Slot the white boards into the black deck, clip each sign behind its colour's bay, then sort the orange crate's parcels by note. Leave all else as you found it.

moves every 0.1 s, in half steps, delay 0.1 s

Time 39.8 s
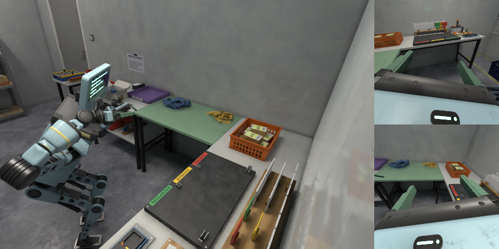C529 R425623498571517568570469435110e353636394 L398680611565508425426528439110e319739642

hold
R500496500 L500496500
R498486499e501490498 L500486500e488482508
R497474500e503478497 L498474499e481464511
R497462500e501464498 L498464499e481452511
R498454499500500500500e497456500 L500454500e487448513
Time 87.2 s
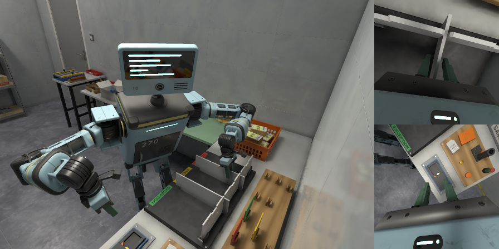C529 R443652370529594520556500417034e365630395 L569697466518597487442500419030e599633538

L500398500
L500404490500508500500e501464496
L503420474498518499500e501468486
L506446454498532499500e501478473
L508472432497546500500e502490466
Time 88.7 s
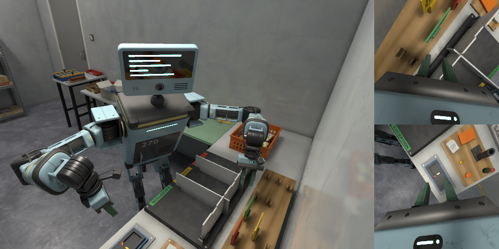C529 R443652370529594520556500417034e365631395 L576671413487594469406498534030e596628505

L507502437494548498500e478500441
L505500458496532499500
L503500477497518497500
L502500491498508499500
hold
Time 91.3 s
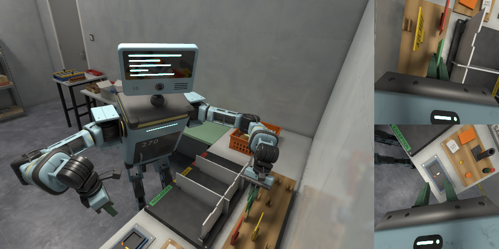C529 R443652370529594520556500417034e365630395 L573670399479593471418500558003e590627490

L412474498e490478484
L390492496
L386498498
L394506497
L413510496500500500500
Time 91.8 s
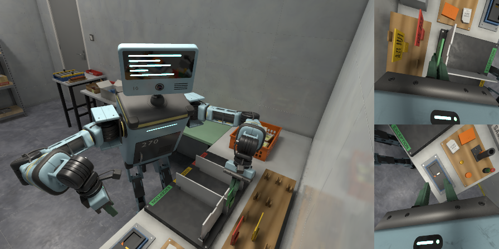C529 R442652370529594520556500417034e365630395 L544665398479593471418500558003e586624484

L446518500
L477522500
L496516499
L500506500
hold
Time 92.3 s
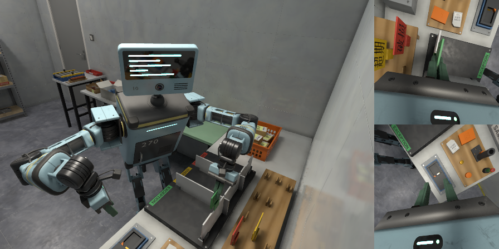C529 R443652370529594520556500417034e365630395 L537668397479593471418500558003e584625481

hold
L500508500
L498518499
L498526499
L498530499
L500536500
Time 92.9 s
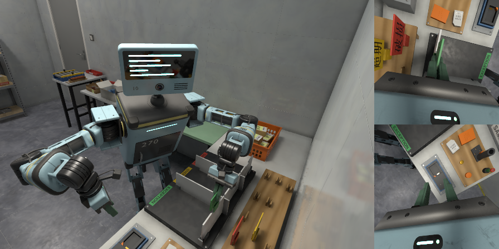C529 R443652370529594520556500417034e365630395 L537672397479593471418500558003e584628481

L502536501
L500530500
L500524500
L500514500
hold
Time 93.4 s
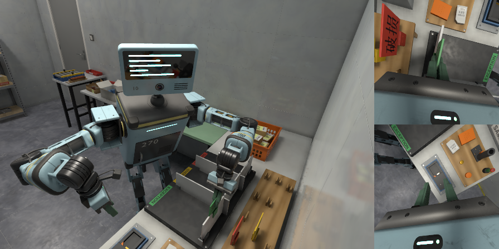C529 R442652370529594520556500417034e365630395 L537680397479593471418500558003e584631481

hold
hold
L500508500500500500527
hold
hold
hold
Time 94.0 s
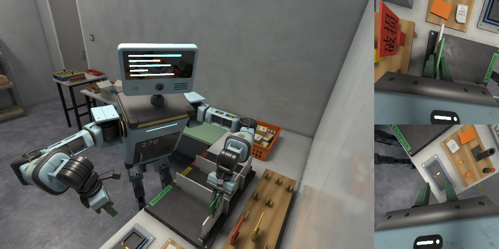C529 R443652370529594520556500417034e365631395 L537681397479593471418500558028e584632481

hold
hold
L503492503
L505480507
L511458512
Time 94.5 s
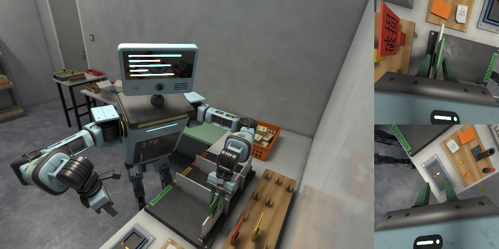C529 R443652370529594520556500417034e365630395 L537679398479593471418500558030e585631482

L519438518e514464521
L535438510499500502500
L555456496497500503500
L574482475496500505500
L588504458493500505500
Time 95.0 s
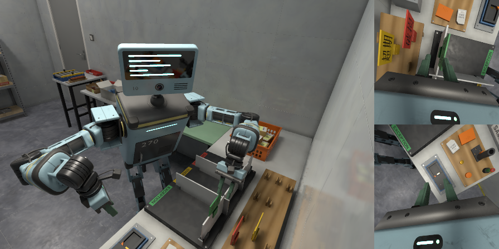C529 R442652370529594520556500417034e365631395 L549667398477592469418500558030e588626487

L596516451492500507500
L600518450491500505500
L593516452491500505500
L585514455492500504500
L567512464495500503500
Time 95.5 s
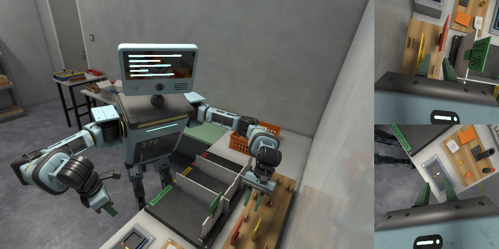C529 R443652370529594520556500417034e365631395 L575671386472588462419499558030e585631482

L546508475496500502500
L524506486
hold
L501500498
hold
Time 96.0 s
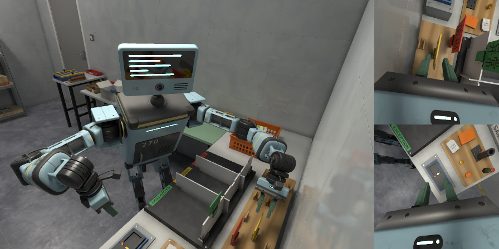C529 R443652370529594520556500417034e365631395 L581672382472588461419500558030e582632479

hold
L495508496
L493518492
L490532487
L487538482
L485544480
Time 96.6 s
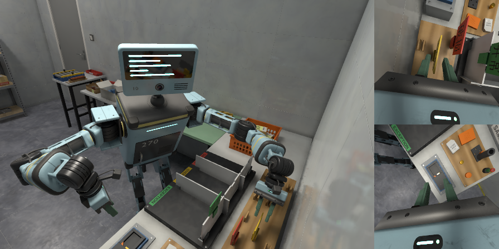C529 R443652370529594520556500417034e365631395 L579678380472588461419500558030e580634476

L485544480
L489534486498498499500
L492522491498498499470
L498510496
hold
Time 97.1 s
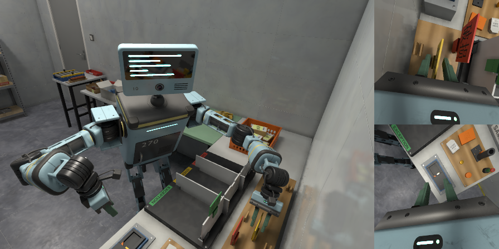C529 R443652370529594520556500417034e365631395 L577686376472588460418500558016e578638474

hold
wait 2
L500498500
L500488500
L500472500
L500448500
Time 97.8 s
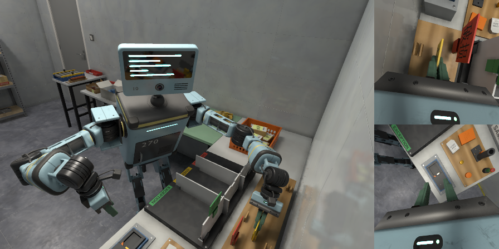C529 R443652370529594520556500417034e365631395 L577684376472587460418500558003e578637474

L499428502
L497422513
L495428529
L492450555
L486472581e558488581
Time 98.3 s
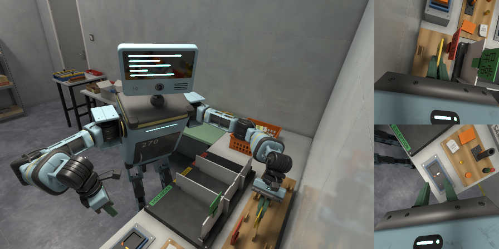C529 R442652370529594520556500417034e365631395 L576666380473587460418501557003e583629480

L482490601
L479498612
L478502616
L478502616
L478504616
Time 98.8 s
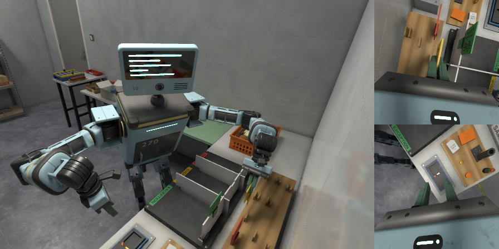C529 R443652370529594520556500417034e365630395 L570663411473587459418501557003e597629508

L478504616
L480506605e511496594
L482510589
L489518555
L497524523
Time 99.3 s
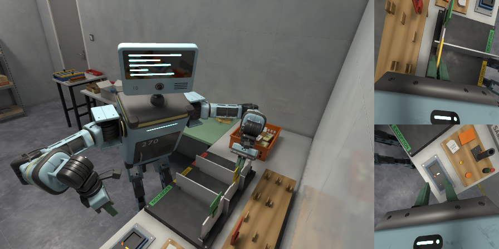C529 R443652370529594520556500417034e365630395 L565665435473587459418501557003e600630531

L499516504
L500506500502500501500
hold
hold
L500508500
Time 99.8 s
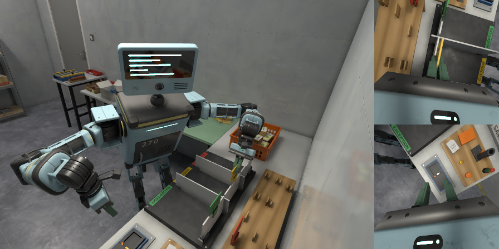C529 R442652370529594520556500417034e365630395 L565668436472587460418500557003e600630532

L498516499
L498526499
L498532499
L500534500
L501532498
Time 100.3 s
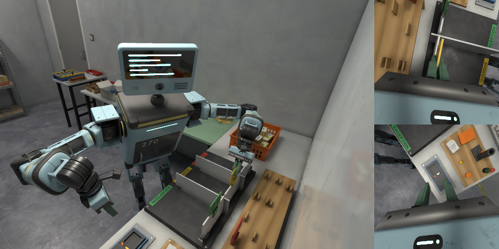C529 R443652370529594520556500417034e365630395 L564674436472587460418500558003e600633532

L500530500
L500524500
L500514500
hold
L500504500502502501500
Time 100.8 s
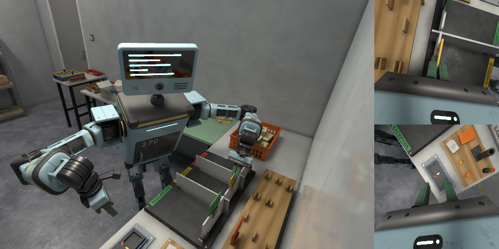C529 R442652370529594520556500417034e365630395 L565679436472587460418500558003e600634532

hold
hold
hold
hold
hold
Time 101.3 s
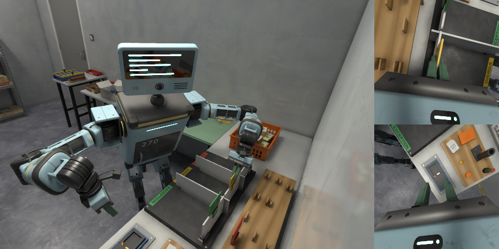C529 R442652370529594520556500417034e365630395 L565679436471587461419500558003e600634532

hold
hold
hold
hold
hold
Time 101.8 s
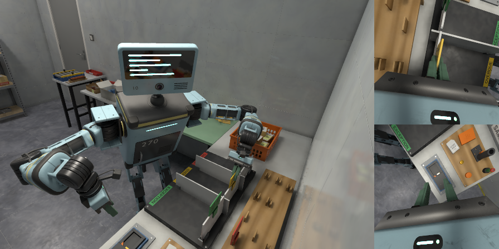C529 R442652370529594520556500417034e365630395 L565679436471587461419500558003e600634532

hold
hold
hold
hold
L500504500500500500527
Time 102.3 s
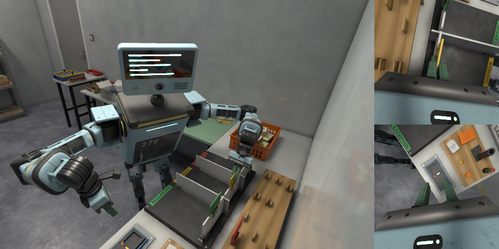C529 R442652370529594520556500417034e365630395 L565679436471587461419500558003e600634532

hold
hold
hold
L500498503
L505488507
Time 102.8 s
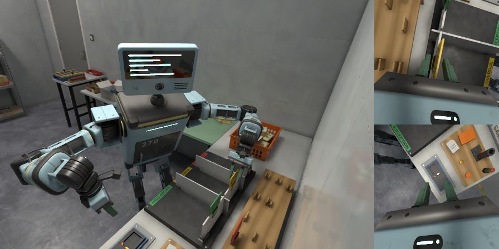C529 R443652370529594520556500417034e365630395 L565680436471587461419500558030e600635532

L510472513
L516448518
L519430518
L513442490501500498500
L502466450e501482442
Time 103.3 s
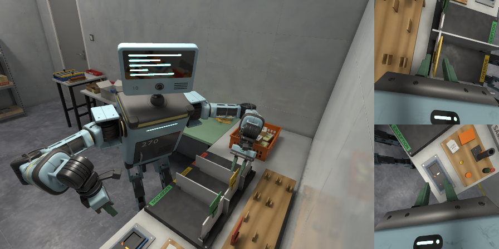C529 R443652370529594520556500417034e365630395 L568668440472587460419500558030e600631534

L490492410503500500500
L484508387504498498500
L479516380
L478516377501500498500
L480516378500500497500
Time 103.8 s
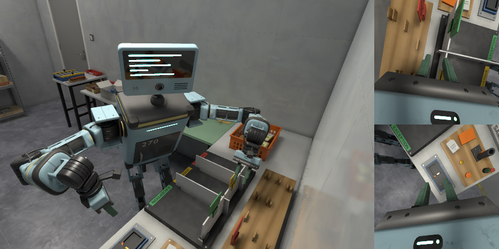C529 R443652370529594520556500417034e365630395 L565667413473589463418499558030e596630504

L478518377500500497500
L479518380500500497500
L481516390501500498500
L487512415501498498500
L491508444500498497500
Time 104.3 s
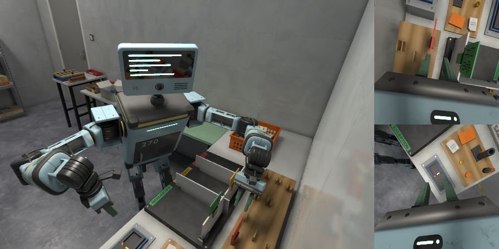C529 R442652370529594520556500417034e365630395 L560671383473590465419499558030e580631476

L497504472
hold
hold
hold
L498510496
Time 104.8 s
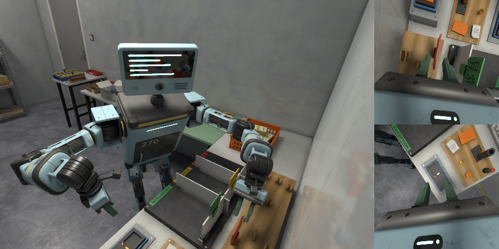C529 R443652370529594520556500417034e365630395 L559672377475590464418500558030e578630473

L495518493
L490530487
L488540483
L487546482
L488542483
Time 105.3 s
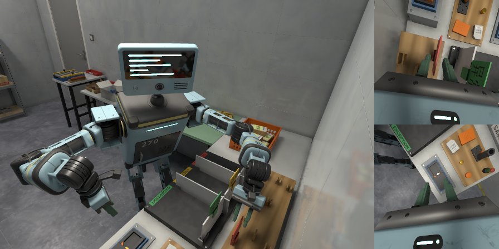C529 R443652370529594520556500417034e365630395 L557679374475590465418500558030e574635470

L491534485
L495522491498500499470
L498512496
hold
hold
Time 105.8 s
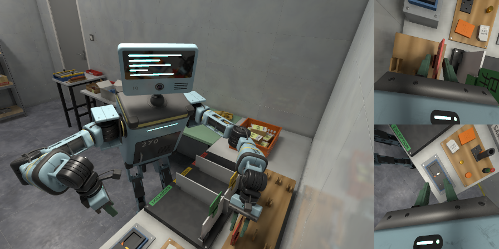C529 R443652370529594520556500417034e365630395 L555686372475590464418501558030e572637468

hold
hold
hold
hold
hold
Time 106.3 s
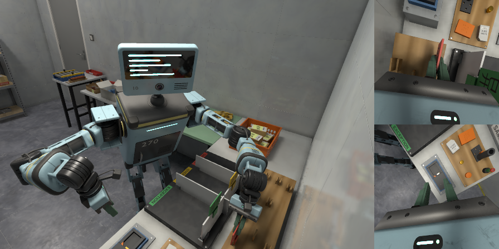C529 R442652370529594520556500417034e365630395 L555686372475590464418501558003e572637468

hold
L501498498
L501486498
L501468498
L500440500e504462501
L502418504
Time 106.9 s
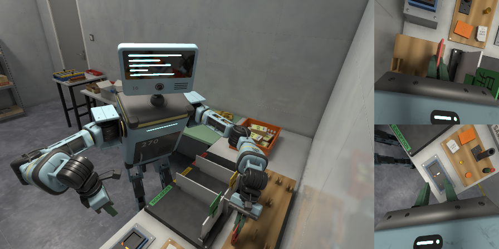C529 R443652370529594520556500417034e365630395 L555679372475590464418500558003e572633468

L508416519
L514432540
L526458573
L536482599
L543496612
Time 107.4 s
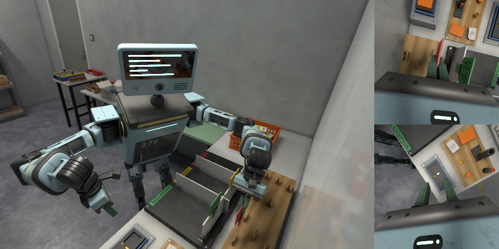C529 R442652370529594520556500417034e365630395 L559664383476590464418501558003e584626481

L544500618
L543502619
L544502620
L544502620
L544502620e524500617
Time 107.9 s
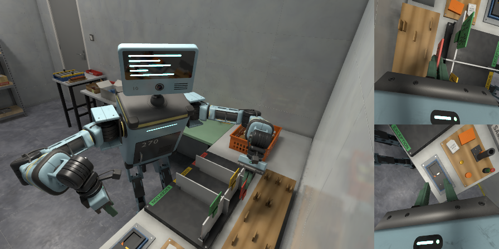C529 R443652370529594520556500417034e365630395 L571664415476590463418501557003e598629512

L543504619e514498619
L544502620
L544504620
L544500618502500501500
L545502619
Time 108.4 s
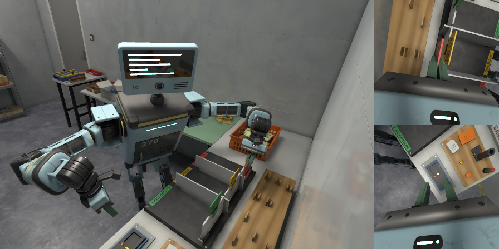C529 R443652370529594520556500417034e365630395 L582664447476590463418501558003e598629545

L544502618
L540504609502502501500
L534508592
L523516557
L510524526
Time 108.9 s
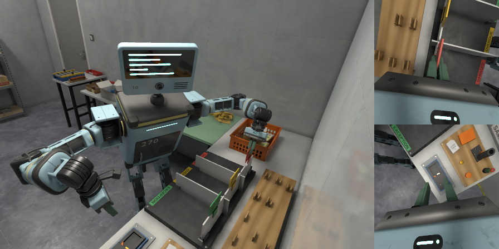C529 R443652370529594520556500417034e365630395 L593665475475590464419500558003e590628570

hold
L500506500
hold
hold
L501508498
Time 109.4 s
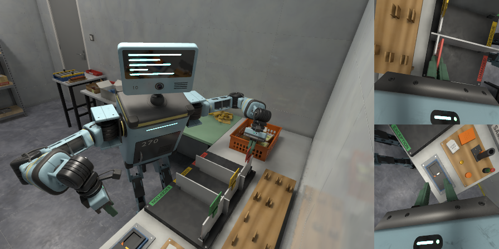C529 R443652370529594520556500417034e365630395 L593668477475590465419500558003e589628570

L503516497
L501526498
L500532500e500508503
L500534500e499508502
L500532500e499504502
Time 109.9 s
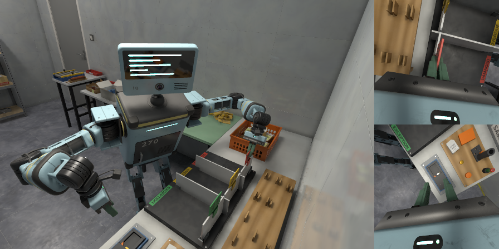C529 R443653370529594520556500417034e365631395 L593675476475590465419500558003e589629571

L500528500e499500502
L500524500e499502502
L500514500
hold
hold
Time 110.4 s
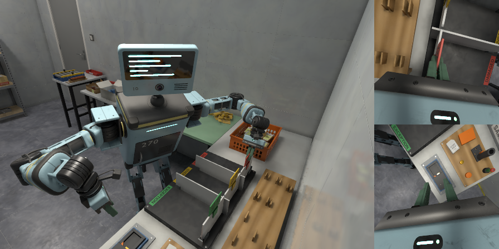C529 R442652370529594520556500417034e365631395 L593679476475590464419500558003e589629571

hold
L500506500500500500527
hold
hold
hold
hold
